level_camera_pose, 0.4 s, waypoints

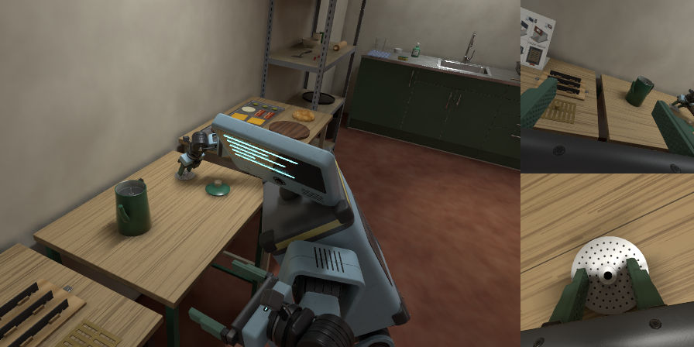R -269 875 1486, -37 88 29, 61 -1 79, 44. L -26 514 466, -82 12 56, 54 -16 83, 110. Base. Camera 1699, 5 50 87, 100 -9 0
R433719622463588529561499579044 L494629366418512556554484583110 B500500500

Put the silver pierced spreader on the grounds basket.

R432720622463588529561499579044 L494628366
